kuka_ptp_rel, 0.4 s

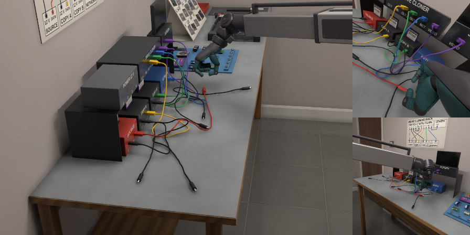R joints 27 80 295 37 -69 -58, 800 -251 63, -12 18 -98, 91 42 -3, 4, tips 18 31 103, 18 65 105, 6 36 87, -9 32 79, -18 32 70. Torso joints 697. Base. Camera 179 1363 777, 38 -80 -46, -91 -41 -4

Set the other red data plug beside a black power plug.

PTP_REL {A1 0.00, A2 -2.04, A3 6.9, A4 0.61, A5 1.37, A6 -1.65}
GRIP(4.2)
